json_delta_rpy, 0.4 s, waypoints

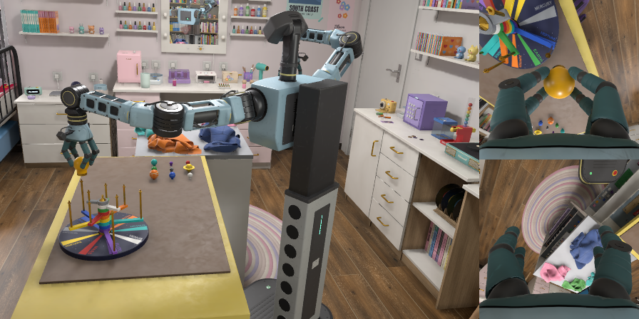R 354 -442 371, 0 0 -100, 0 100 0, 112, tips 19 -66 131, 19 66 131, -19 66 131, -19 -66 131. L 370 669 211, 0 0 -100, 93 38 0, 25, tips 19 20 130, 19 -21 130, -19 -23 131, -19 24 131. Base. Camera -906 1340 766, 61 -70 -36, -74 -67 5

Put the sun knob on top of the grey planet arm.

{"right": {"position": {"x": 0.1, "y": 0.0, "z": 0.0}, "index": {"index_x": 0.0, "index_y": -0.1, "index_z": 0.0}, "middle": {"middle_x": 0.0, "middle_y": -0.1, "middle_z": 0.0}}, "left": {"position": {"x": -20.7, "y": 2.6, "z": 9.7}, "rotation": {"roll": 0.1, "pitch": 0.2, "yaw": 39.3}, "grip": 0.09, "thumb": {"thumb_x": -0.1, "thumb_y": -10.1, "thumb_z": -2.4}, "index": {"index_x": 0.0, "index_y": 16.2, "index_z": -5.9}, "middle": {"middle_x": 0.0, "middle_y": 19.4, "middle_z": -7.0}, "ring": {"ring_x": 0.0, "ring_y": -18.1, "ring_z": -6.3}}, "base": {"forward": 0.0, "left": -0.2, "turn_left": 0.0}}
